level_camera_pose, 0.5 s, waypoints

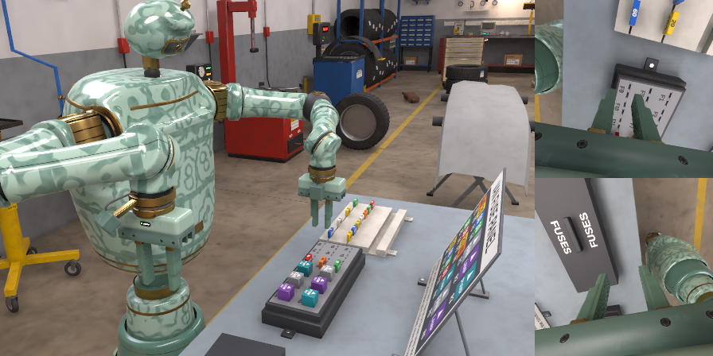R -180 397 679, -1 100 1, -92 -1 39, 40. L 126 510 1134, 0 100 1, 90 0 -44, 22. Base. Camera 618, -1 32 95, 100 3 0
R455599420499600501408499539040 L531627533500600501590500456022 B500500500

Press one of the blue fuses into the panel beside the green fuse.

L540635557500600501590501456022
